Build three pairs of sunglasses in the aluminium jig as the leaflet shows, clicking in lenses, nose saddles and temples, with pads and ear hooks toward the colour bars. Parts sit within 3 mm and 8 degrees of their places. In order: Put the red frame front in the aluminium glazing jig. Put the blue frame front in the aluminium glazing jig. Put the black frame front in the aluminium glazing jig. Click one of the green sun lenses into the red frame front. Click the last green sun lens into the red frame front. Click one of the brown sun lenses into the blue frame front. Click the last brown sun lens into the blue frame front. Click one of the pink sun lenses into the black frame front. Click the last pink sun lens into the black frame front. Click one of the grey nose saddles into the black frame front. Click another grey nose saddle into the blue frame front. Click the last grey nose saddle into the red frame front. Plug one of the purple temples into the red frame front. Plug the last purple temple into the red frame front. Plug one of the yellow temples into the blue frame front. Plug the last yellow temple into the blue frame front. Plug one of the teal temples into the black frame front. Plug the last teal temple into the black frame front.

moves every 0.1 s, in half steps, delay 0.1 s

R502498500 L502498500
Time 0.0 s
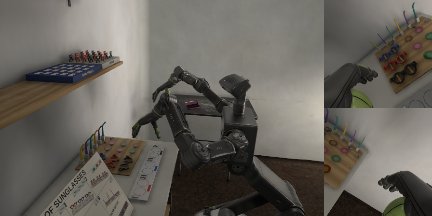C520 R506631634501600500402501519096t515488623i521606624m504606625r487607622l472604602e574616683 L486640528500600500598500479096t515512623i521394624m504394625r487393622l472396602e537630462

Lm500502500
Li498500500m500519499r500511501l500502501
Li496500500m500544485r500542494l502524507
Li495500500m501555462r502563467l506554496
Lm502541456r503551448l507561468
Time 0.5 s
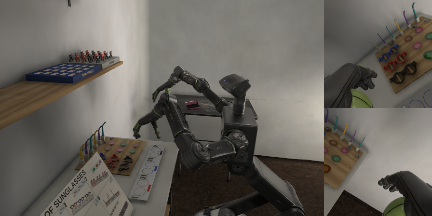C520 R506631634501600500402501520096t515488623i521606624m504606625r487607622l472604602e574616683 L486640528500600500598500479086t515512623i518395624m504428617r487423620l473411608e537630462

Li498500500m502518469l505539455
Lm501504487l501511465
Lm500501494l500499484
Lm500500496r500499495l500499494
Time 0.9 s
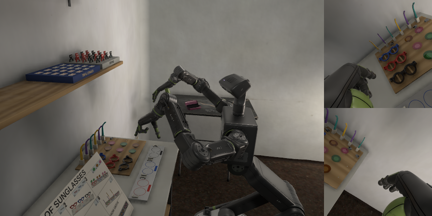C520 R506631634501600500402501519096t515488623i521606624m504606625r487607622l472604602e574616683 L486640528500600500598500479072t515512623i515395624m506456578r490461571l478462564e537630462

R502494500 L502494500m500500497
R502486500e500488500 L502486500e500488500
R504476501e500476502 L504474501e500476500
R504464501e500466502 L504464501e500466500
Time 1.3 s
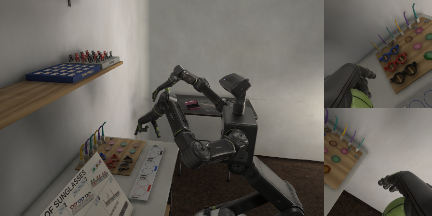C520 R506629634501600500402501519096t515488623i521606624m504606625r487607622l472604602e574615683 L486638528500600500598500479072t515512623i515394624m506456575r490460566l478461560e537629462

R502456500e500458500 L502456500e500458500
R502446500e500452498 L502446500e500452502
R502446500e498452498 L502446500e497452504
R502450500e498456498 L502450500e498456502
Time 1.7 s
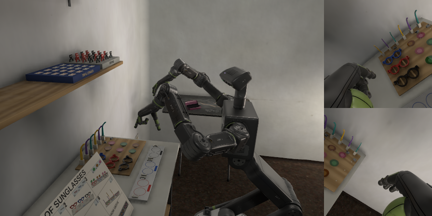C520 R506619634501600500402501519096t515488623i521606624m504606625r487607622l472604602e574606683 L486627528500600500598500479072t515512623i515394624m506456575r490460566l478461560e537620462

R502456500e500458500 L502454500e500458502
R502456500e500460500 L502456500e500458500
R504460501e500462502 L504460501e500460500
R504456501e500458500 L504456501e500458500
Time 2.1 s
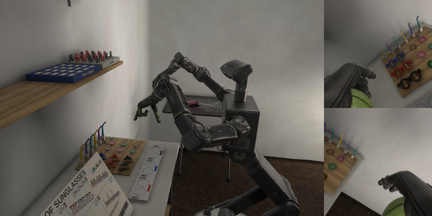C520 R506609634501600500402501519096t515488623i521606624m504606625r487607622l472604602e574596682 L486617527500600500598500479072t515512623i515394624m506456575r490460566l478461560e537610462

R502456500e500458500 L502456500e500458500
R502456500e500458500 L502456500e500460502
R502460500e500462500 L502458500e500462502
R504462501e500466500 L502464500e500464500
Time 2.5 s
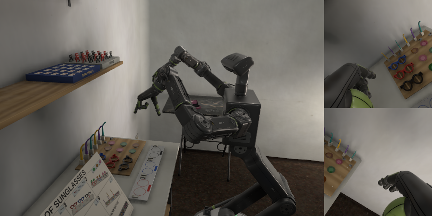C520 R506600634501600500402501519096t515488623i521606624m504606625r487607622l472604602e574587682 L486608527500600500598500479072t515512623i515394624m506456575r490460566l478461560e537601462

R504464501e498466500 L504464501e500466500
R502462500e500464502 L504462501e498464500
R502460500e500460502 L502458500e500460500
R502460500e500460502 L502458500e500458500
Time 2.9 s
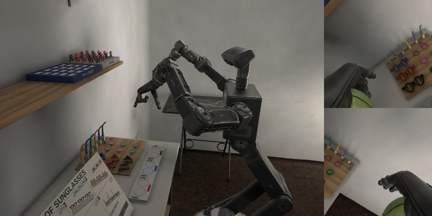C520 R506591634501600500402501519096t515488623i521606624m504606625r487607622l472604602e574579683 L486600528500600500598500479072t515512623i515394624m506456575r490460566l478461560e537592462

R504466501e500464502 L502466500e500462498
R504476501e500472502 L504476501e500472498
R502488500 L504488501e500488498
hold
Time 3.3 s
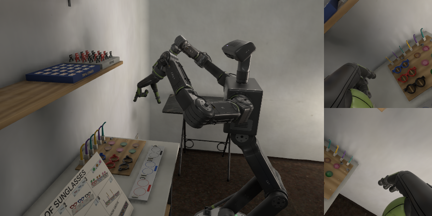C520 R506585634501600500402501520096t515488623i521606624m504606625r487607622l472604602e574571683 L486594528500600500598500479072t515512623i515394624m506456575r490460566l478461560e537584462

R504496501
hold
hold
hold
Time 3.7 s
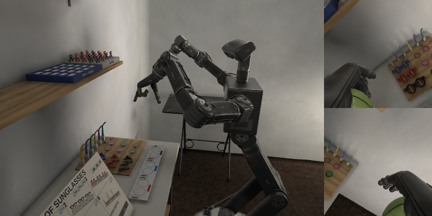C520 R506585634501600500402501520096t515488623i521606624m504606625r487607622l472604602e574570683 L486594528500600500598500479072t515512623i515394624m506456575r490460566l478461560e537584462

L502496500 B501501495
B502503483
B503506468
B505509454
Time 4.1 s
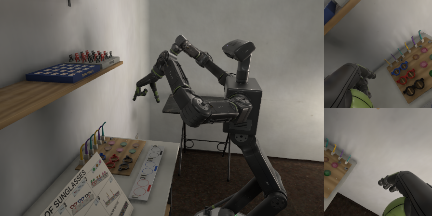C520 R508585637501600500403501523096t515488623i521606624m504606625r487607622l472604602e576570683 L484594531500600500597500476072t515512623i515394624m506456575r490460566l478461560e535584463

B506511444
B507512436
B508513431
B509513429
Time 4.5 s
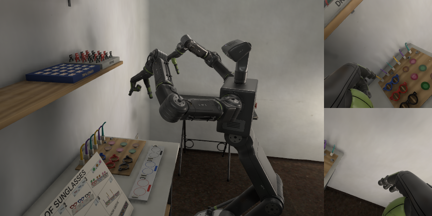C520 R518585651501600500408501540096t515488623i521606624m504606625r487607622l472604602e593570684 L475594551500600500591500459072t515512623i515394624m506456575r490460566l478461560e515584474

B508513432
B507512438
B506510446
B505507457
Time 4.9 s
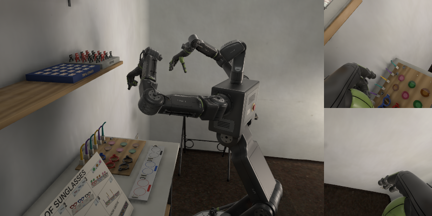C520 R532585664501600499418501558096t515488623i521606624m504606625r487607622l472604602e613570682 L470594575500600500581500441072t515512623i515394624m506456575r490460566l478461560e493584492

B503505471
B501503487
hold
hold
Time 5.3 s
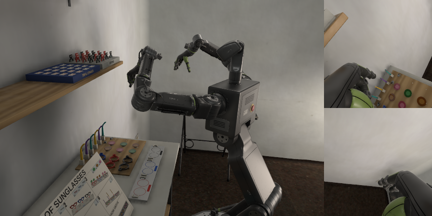C520 R538585669501600499423501564096t515488623i521606624m504606625r487607622l472604602e622570679 L470594584500600500576500436072t515512623i515394624m506456575r490460566l478461560e484584502

hold
hold
L493520492t500498501i500502501
L485544482500502500500t500488501i500511501
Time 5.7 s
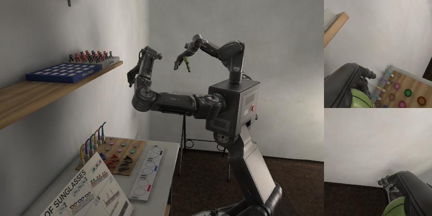C520 R538585668501600499423501563096t515488623i521606624m504606625r487607622l472604602e622570679 L470594584500600500577500436072t515512623i515395624m506456575r490460566l478461560e485584501

L475568473500512500500i500512501
L469584467500522500500t500487501i500512499
L465594464500528500500i500512489
L465594464501534502500t500497498i500514483
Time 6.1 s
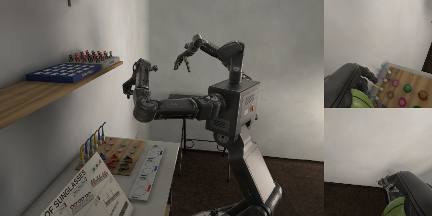C520 R538585668501600499423501563096t515488623i521606624m504606625r487607622l472604602e622570679 L464611578500600500569500427050t515498625i516410624m506456575r490460566l478461560e487592491

L465594464501538502500t500494493i501511485
L464594466500542500500t500490485i501510492
L464594466500544500500t500490484i500503498
L466592465501544502500t501490488i501505500
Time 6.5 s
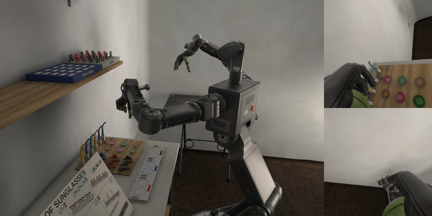C520 R538585668501600499423501563096t515488623i521606624m504606625r487607622l472604602e622570679 L455633570500600500544500410032t516488615i516426608m506456575r490460566l478461560e492600480

L466592465501546502500t500494497i500501500l500500499
L465594464500546500500t500495501i501508498m500500498r500500498l500499498e496512506
L466594465500542500500t500498499i500501500m500500499r500500499l501500500e491516516
L464590466501540502500t501496497i501504499l501500500
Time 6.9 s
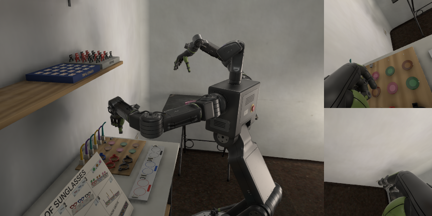C520 R538585668501600499423501563096t515488623i521606624m504606625r487607622l472604602e621570679 L447654562500600500511500401022t516480609i517431607m506456574r490460565l478461559e494604478

L467594467499538503500t501486494i502511496m500500498r500500498l500500498
L467590467499532503500t500498499i500501500m500500501r500500501l500499500
L470580470501522502500t500502501i499495502l500500501
L476566475501514502500
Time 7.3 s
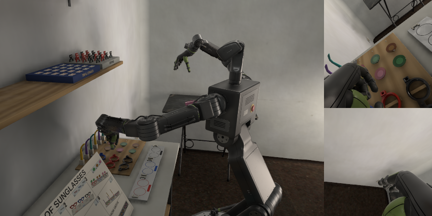C520 R538585668501600499423501563096t515488623i521606624m504606625r487607622l472604602e621570679 L439675555500600500486500401012t517473605i518436606m506457573r490460565l479460559e490611485

L485546482
L491528488
L496510495
hold
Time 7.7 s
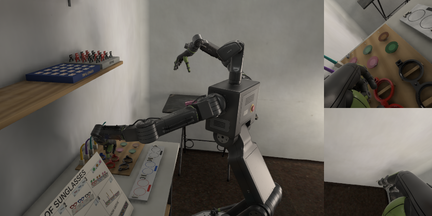C520 R538585668501600499423501563096t515488623i521606624m504606625r487607622l472604602e622570679 L435685551500600500482500402019t517477606i517430608m506457574r490460566l479461560e489616490

L503496501
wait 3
L504496501
L506494500
hold
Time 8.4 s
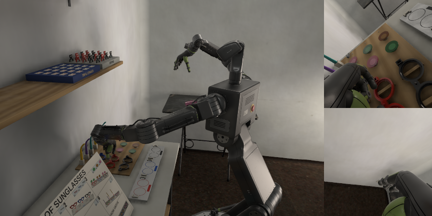C520 R538585668501600499423501563096t515488623i521606624m504606625r487607622l472604602e622570679 L435685551500600500482500402019t517477606i517430608m506457574r490460566l479461560e489617490

hold
hold
L501518497
L501540496
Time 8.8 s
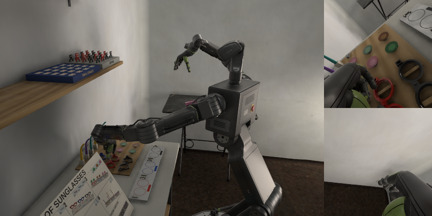C520 R538585668501600499423501563096t515488623i521606624m504606625r487607622l472604602e622570679 L435685551499600500482500402019t517477606i517430608m506457574r490460566l479461560e489616489

L501546496503500501500
L501538497
L502522499
hold
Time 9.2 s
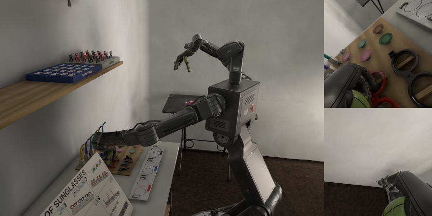C520 R538585668501600499423501563096t515488623i521606624m504606625r487607622l472604602e621570679 L435695550500600501482501402019t517477606i517429608m506457574r490460566l479461560e489621492

hold
Lt501495500i501505500
hold
Li500505500
Lt500498500i500505500
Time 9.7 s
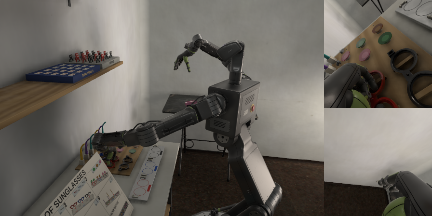C520 R538585668501600499423501563096t515488623i521606624m504606625r487607622l472604602e622570679 L435695550499600501482501402014t517474607i518433608m506457574r490460566l479461560e489622492

Li500505500
Lt500498500i500503500
Lt500500499i501502499m500500499r500500499l500500499
Lt500498498i501503497m500500497r500500497l500500497
Ll501500497
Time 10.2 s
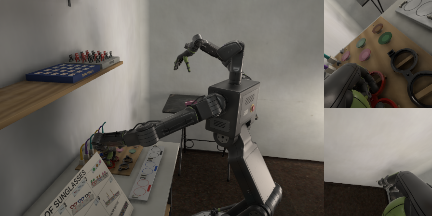C520 R538585668501600499423501563096t515488623i521606624m504606625r487607622l472604602e622570679 L435695550499600501482501402011t518472607i518436609m506457574r490460566l479461560e489621492

Lt500495498i500505498m500500497r500500497
Lt500496499m500500497r500500497l501499498
Lm500500497l500500498
Li501506498m500500497r500500497l500500498
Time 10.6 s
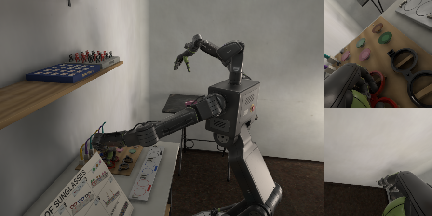C520 R538585668501600499423501563096t515488623i521606624m504606625r487607622l472604602e621570679 L435695550499600501482501402011t518472607i518436608m506456570r490460562l479461556e489622492

L502494499t500497498m500500497r500500497l500500498
L504480499t500498499i501504499m500499498r500499498
L509464495i501504498l500499500
L523458477m500500501r499499501e509468461
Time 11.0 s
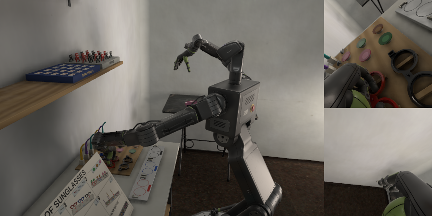C520 R538585668501600499423501563096t515488623i521606624m504606625r487607622l472604602e622570679 L435694550499600501482501402011t518472607i518436609m506456566r491460559l479460554e489621492

L541460455
L557470435
L570480423499500498500
L574488418
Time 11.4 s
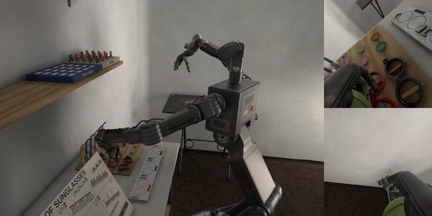C520 R538585668501600499423501563096t515488623i521606624m504606625r487607622l472604602e622570679 L443686541499600501482501402011t518472607i518436608m506456567r490459560l479460554e495613478

L574492418
L574494418500500500500t499497498i500505498
L574496418
L572502418i501505498m500500499r500499499l500500499
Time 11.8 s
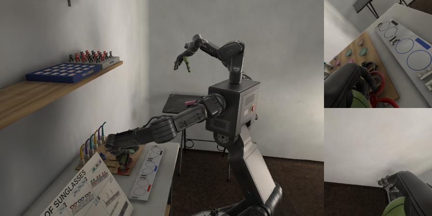C520 R538585668501600499423501563096t515488623i521606624m504606625r487607622l472604602e622570679 L459684522499600501482500402011t518472607i518436608m506456567r490459560l478460554e507601463

L571508419t500498498i501504498
L563514428m501500500l501500500e544470474
L553516440m500500501r500500501l501500501e534480481
L538512458
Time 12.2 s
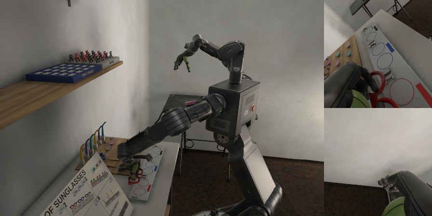C520 R538585668501600499423501563096t515488623i521606624m504606625r487607622l472604602e621570679 L474687505499600501482500402011t518472607i518436608m506456567r490458559l478459554e518590455

L526510473
L513504489
hold
hold
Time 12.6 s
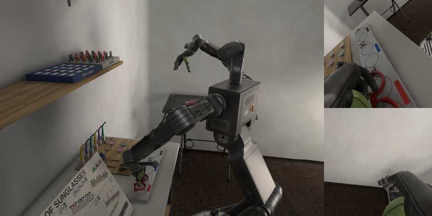C520 R538585668501600499423501563096t515488623i521606624m504606625r487607622l472604602e621570679 L480689498499600501482501402011t518472607i518436608m506456568r490458560l479460555e521588454

hold
L502512499499502496500
L502526499498504494500
L501528502501504496500
L501524502
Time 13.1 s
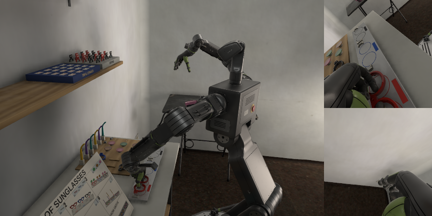C520 R538585668501600499423501563096t515488623i521606624m504606625r487607622l472604602e621570679 L480692498502600500481500402011t518472607i518436608m506456568r490458560l479459555e519591455

L502514499
Lt499499499i500503499
Li500501500
Lt500501500i500499500
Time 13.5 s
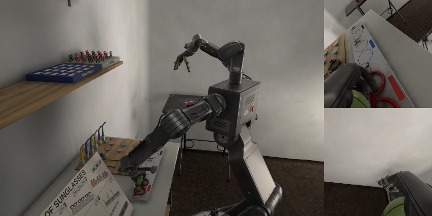C520 R538585668501600499423501563096t515488623i521606624m504606625r487607622l472604602e621570679 L480696498503600501480501402010t518471606i518436608m506456568r490458560l479459555e516593456

Lt500504501i500496500
Lt500506501i500494500
Lt499504500i499494500m500500503r500500502l500500502
Lm500500505r500502503
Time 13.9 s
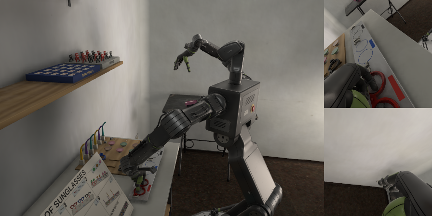C520 R538585668501600499423501563096t515488623i521606624m504606625r487607622l472604602e621570679 L480696498503600500480501402016t518475607i518433608m506456568r490458560l479459555e516593456

Li499499499m500500505r500502503
Lr500501503l500500502
Lm500500502
Lr500500502
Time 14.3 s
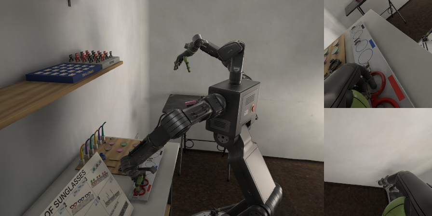C520 R538585668501600499423501563096t515488623i521606624m504606625r487607622l472604602e621570679 L480696498502600500480501402019t517477607i517430607m506456573r490460565l478460558e516593456

Lt500499500l500501501
Lr500500501
L503494501
L503480501l501500501
L499466503t500501500
L488464513501502502500l501500501
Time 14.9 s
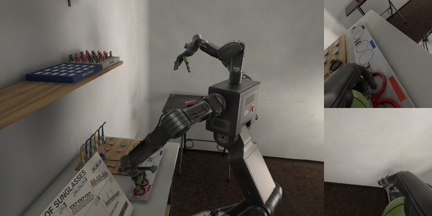C520 R538585668501600499423501563096t515488623i521606624m504606625r487607622l472604602e621570679 L480694498503600500480501402018t517476607i517430607m506456574r490460566l478461559e517592455

L474466529499500504500
L453474547501500508500
L436480559502500510500
L430486566502498512500
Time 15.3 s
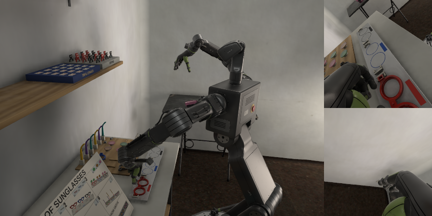C520 R538585668501600499423501563096t515488623i521606624m504606625r487607622l472604602e621570679 L473688504499600501480501402019t517477607i517430607m506456574r490460566l479461560e517592456

L428490566504498516500
L428492566504498516500
L431494568504498516500
L431494568502498518500
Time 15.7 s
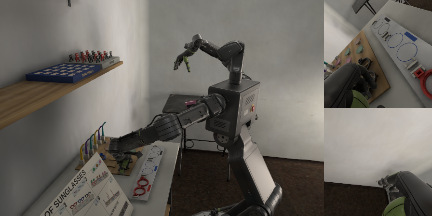C520 R538585668501600499423501563096t515488623i521606624m504606625r487607622l472604602e621570679 L456686519489599503481501402019t517477607i517430607m506456574r490460566l479461560e509599461

L430496566502500518500
L430496566504500516500
L431496568503498514500
L431496568502498512500e457532563
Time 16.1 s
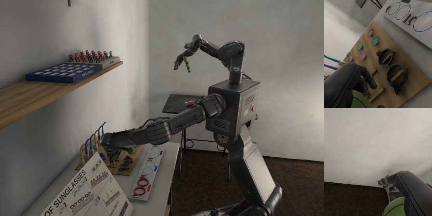C520 R538585668501600499423501563096t515488623i521606624m504606625r487607622l472604602e621570679 L440685534477597505481501402019t517477607i517430607m506456574r490460566l479461560e500608470

L432496565502500512500
L440496556502500510500
L452498545
L469496532
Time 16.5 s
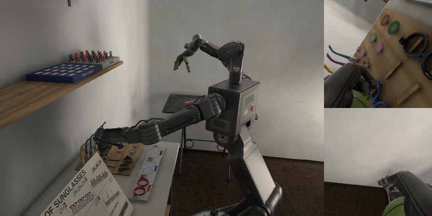C520 R538585668501600499423501563096t515488623i521606624m504606625r487607622l472604602e621570679 L424685548470595506482501402019t517477607i517430607m506456574r490460566l479461560e491615484

L482494521
L493496509
hold
hold
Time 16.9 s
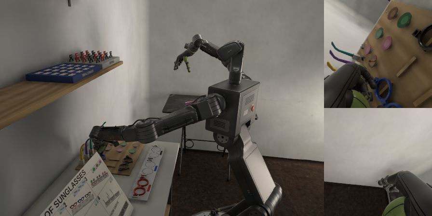C520 R538585668501600499423501563096t515488623i521606624m504606625r487607622l472604602e622570679 L418685553470595506482501402019t517477607i517430607m506456574r490460566l479461560e488617492

hold
L490516502
L479536501
L484544504501500502500
L492540503
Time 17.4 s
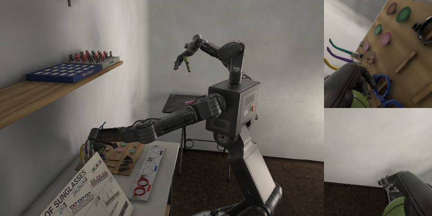C520 R538585668501600500423501563096t515488623i521606624m504606625r487607622l472604602e622570679 L416689553470595506482501402019t517477607i517430607m506456574r490460566l479461560e487620496

L498522501
hold
hold
hold
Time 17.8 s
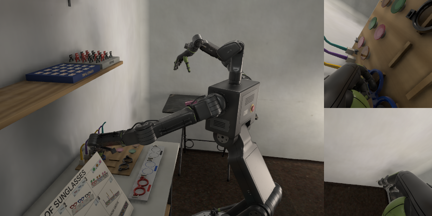C520 R538585668501600499423501563096t515488623i521606624m504606625r487607622l472604602e622570679 L414695554469595507482501402019t517477607i517430607m506456574r490460566l479461560e487624500

Lt501495500i501505501
hold
Li500505500
Lt500498500i500506500
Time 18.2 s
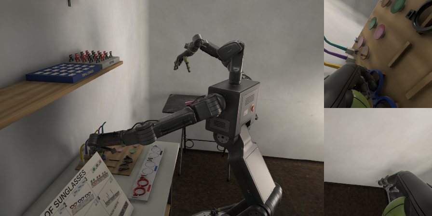C520 R538585668501600499423501563096t515488623i521606624m504606625r487607622l472604602e622570679 L414695554469595506482501402014t517474607i518433608m506456574r490460566l479461560e487624500

hold
Lt499502499i500501499
Lt500498498i501502497m500500498r500500498l500500498
Lm500500497r500500497
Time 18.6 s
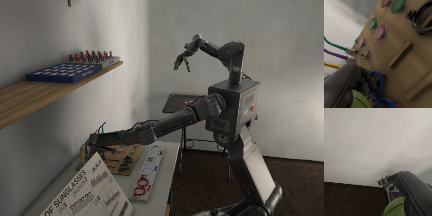C520 R538585668501600499423501563096t515488623i521606624m504606625r487607622l472604602e622570679 L414695554469595507482501402013t517474607i518436608m506456574r490460566l479461560e487624500

Lt501496499i501504499m500500497l500500497
Lt500497499m500500497r500500497
Lm500500497r500500497l501500498
Lm500500497r500500497l501499498
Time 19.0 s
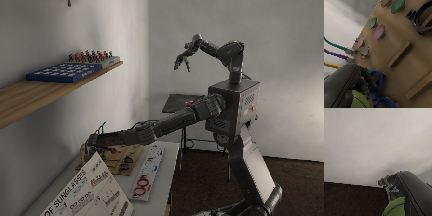C520 R538585668501600499423501563096t515488623i521606624m504606625r487607622l472604602e622570679 L414695554469595507482501402012t518472607i518436608m506456570r490460562l479460557e487624500

Lm500500497r500500497l500499498
L502494499m500500497l500500498
L504480499m500500497r500499498l500500498
L508466499
